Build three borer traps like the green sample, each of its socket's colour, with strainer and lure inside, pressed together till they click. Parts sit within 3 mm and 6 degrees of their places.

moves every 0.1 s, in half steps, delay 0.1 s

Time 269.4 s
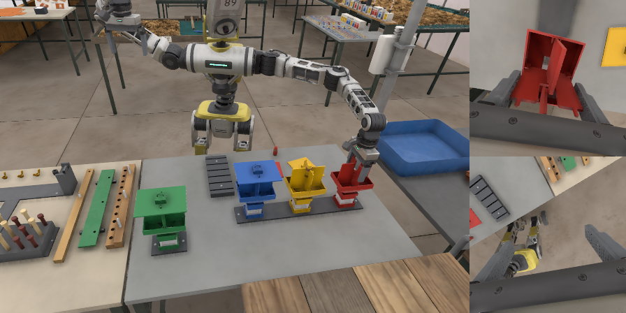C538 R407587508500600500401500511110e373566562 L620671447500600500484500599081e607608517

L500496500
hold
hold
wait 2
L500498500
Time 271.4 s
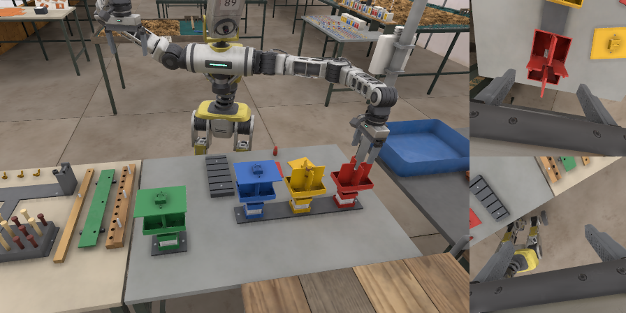C538 R407587508500600500401500511110e373566562 L620649447499600500484500599096e607601517

hold
L500502500
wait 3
B496500500
B485500500
B471500500
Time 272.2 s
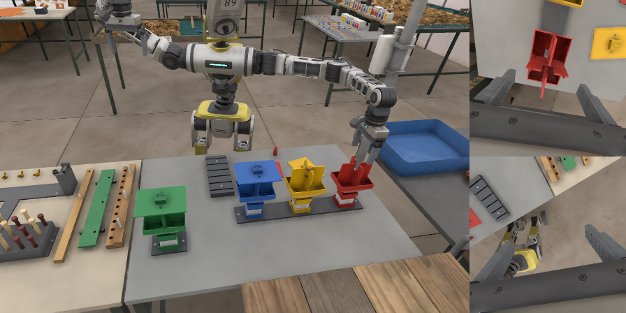C538 R407587508500600500401500511110e373566563 L620649447499600500484500599096e607601518

B457500500
B448500501
B443500501
L502500501 B443500500
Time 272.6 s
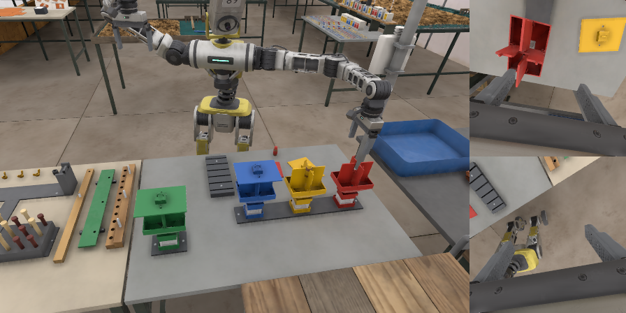C538 R409587525500600500401500511110e375566579 L622649464499600500484500599096e609601535

B447500500
B457500500
B470500500
B485500500
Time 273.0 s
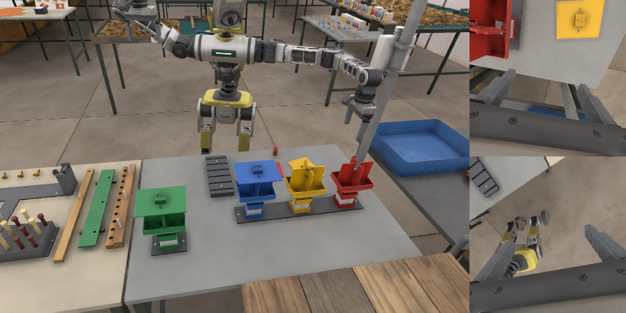C538 R412587549500600499401500511110e377566602 L625649488499600499483500599096e611601558

hold
hold
hold
hold
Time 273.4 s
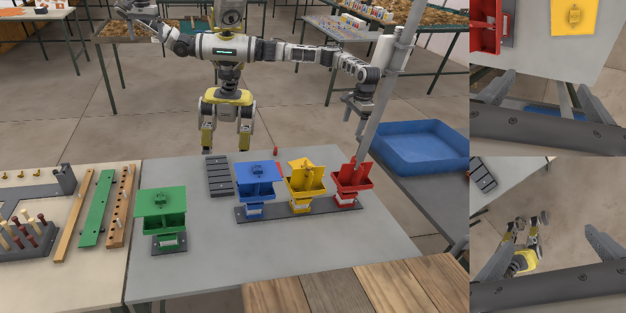C538 R412587552500600500401500511110e377566606 L625649491499600500483500599096e612601561

hold
hold
L497502500500500500460
L480512510500500500460
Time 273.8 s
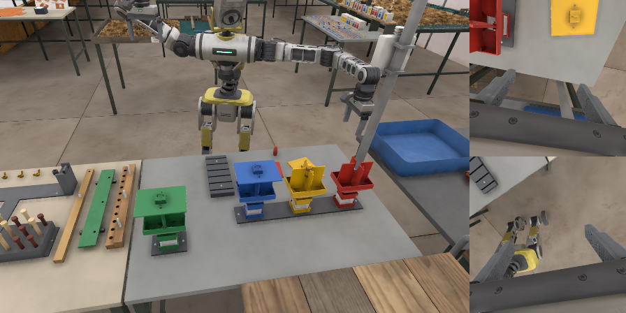C538 R412587552500600500401500511110e377566605 L625649491499600500483500599096e612601561

L460524522501500498460
L443534532501500498472
L431540537
L424544540
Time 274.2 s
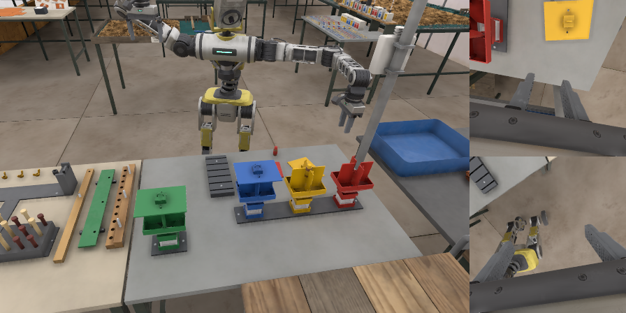C538 R412587552500600500401500511110e377566606 L617654495500600500484500599032e615603567

L423546541500498500500
L423546541
L423548541
L423548541
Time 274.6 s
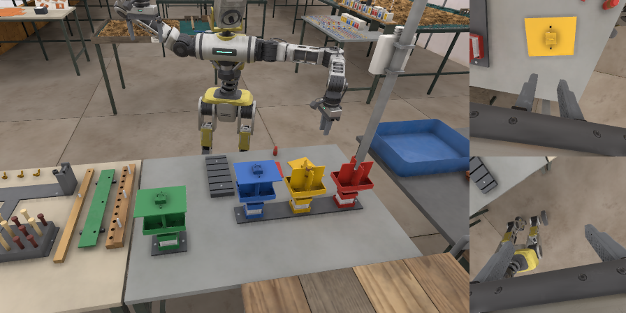C538 R412587552500600500401500511110e377566606 L601664504501600500483500598032e618606574

L421546540
L421546540
L423546541e499502489
L423546541500498503500e496502482
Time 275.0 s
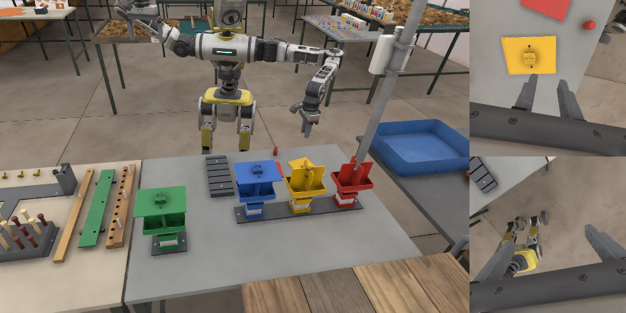C538 R412587552500600500401500511110e377566606 L583674513501600500483500598032e619608575

L421546540e492506478
L428542538e489508471
L435538535500500500500
L449530526
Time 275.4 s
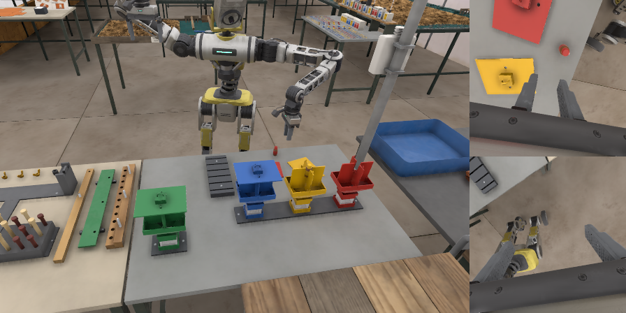C538 R412587552500600500401500511110e377566606 L567684522500600500482500598032e617609570

L462522519
L480510510
hold
L500500500
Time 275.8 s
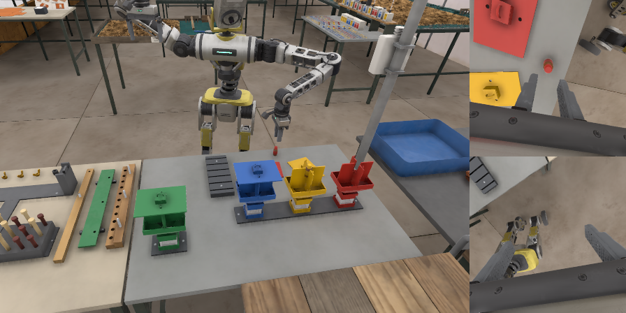C538 R412587552500600500401500511110e377566606 L558689526500600500482500598032e614611565

hold
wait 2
L501500498
L500498497
L500498497
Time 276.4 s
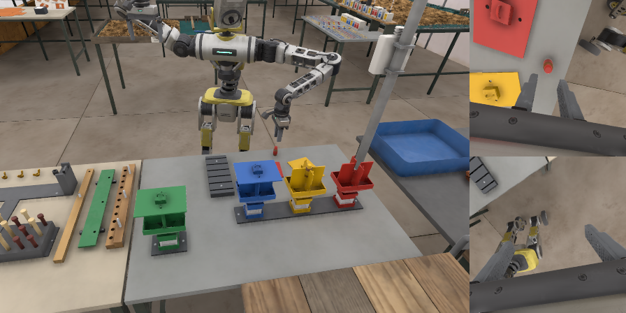C538 R412587552500600500401500511110e377566606 L558689526500600500482500598032e614611565

hold
hold
L500518503
L499538504
L499546504
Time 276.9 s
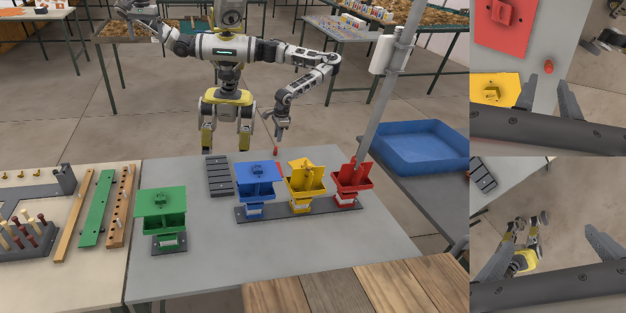C538 R412587552500600500401500511110e377566606 L558690526500600500482500598032e614611565

L499542502
L500536500
L500528500
L500522500
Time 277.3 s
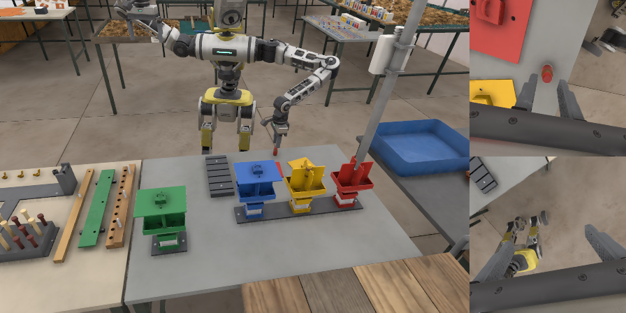C538 R412587552500600500401500511110e377566606 L558699526500600500482500598032e613614563

L500516500
L500508500
L500502500
hold
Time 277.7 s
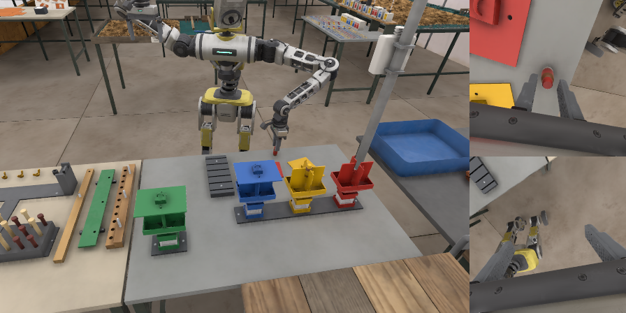C538 R412587552500600500401500511110e377566606 L558703526500600500482500598032e612615562

hold
L500500500500500500479
hold
hold
hold
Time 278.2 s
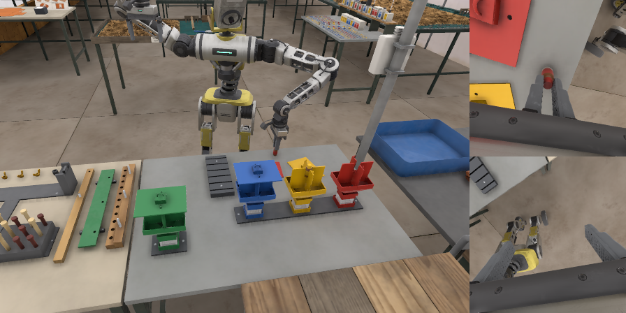C538 R412587552500600500401500511110e377566606 L558703526500600500482500598015e612615562

hold
L500500500500500500496
L500500500500500500505
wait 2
L500472500
L500442500
L500426500e511472516
L500430500
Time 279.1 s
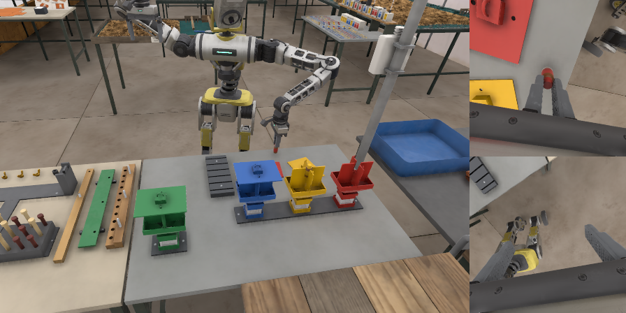C538 R412587552500600500401500511110e377566605 L558697526500600500482500598015e613614564

L500456500
hold
hold
hold
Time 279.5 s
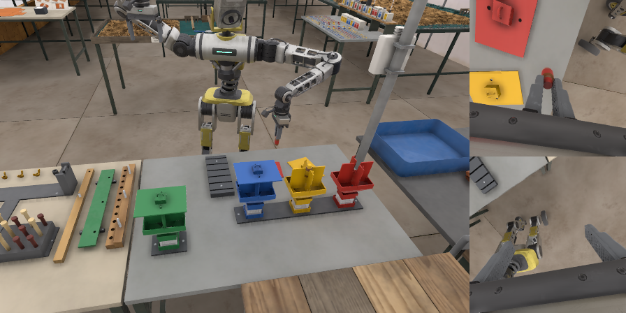C538 R412587552500600500401500511110e377566606 L558687526500600500482500598015e615610566

hold
B501500500
B509500500
B522500500
B537500500
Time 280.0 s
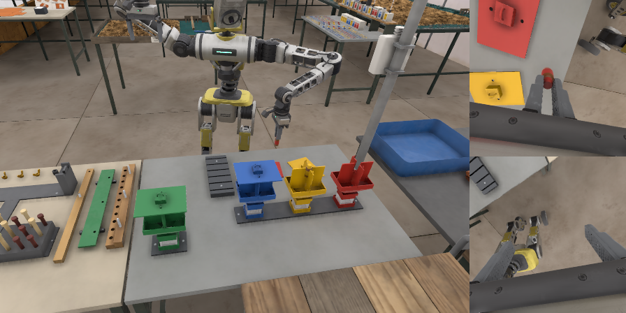C538 R412587550500600499401500511110e377566604 L558687524500600500482500598015e614610565

B549500499
B555500499
B557500500
B554500500
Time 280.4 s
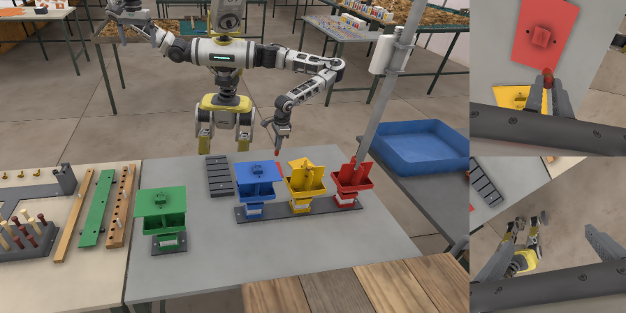C538 R409587528500600500401500511110e375566585 L556687502500600500482500598015e612610545

B546500500
B533500499
B519500500
hold
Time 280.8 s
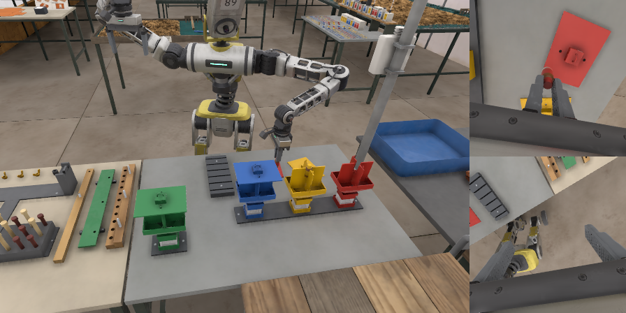C538 R407588509500600500401500511110e373566565 L553687484500600500482500598015e610610525

hold
hold
hold
hold
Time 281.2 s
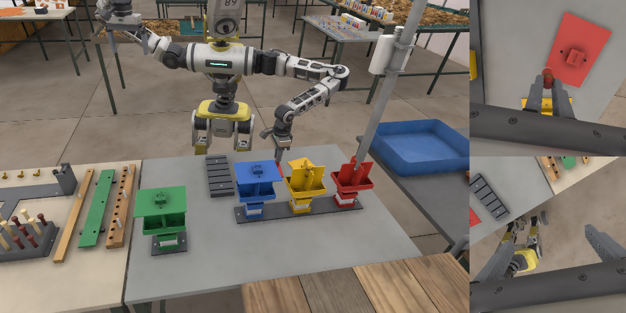C538 R408587510500600500401500511110e373566564 L554687484500600500482500598015e610610523

hold
hold
L516486492
L535470481
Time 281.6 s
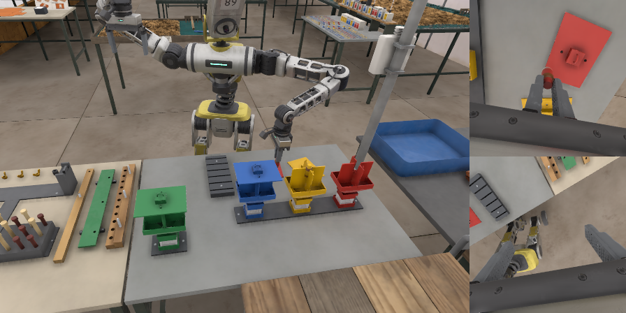C538 R408587510500600500401500511110e373566564 L554687484500600500482500598015e610610523

L552456472
L565446465
L572438460
L575436459
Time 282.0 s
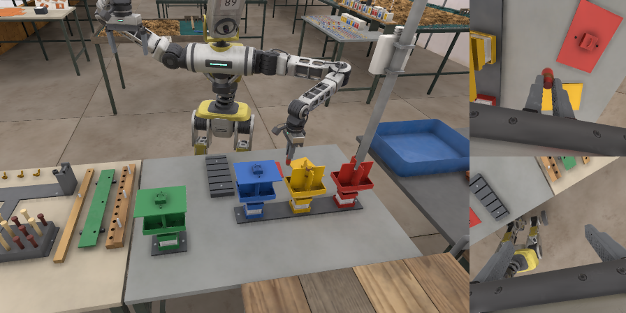C538 R408587510500600500401500511110e373566564 L566677477500600500482500598015e613608530

L576436458
L576434458
L576434458
L576436458
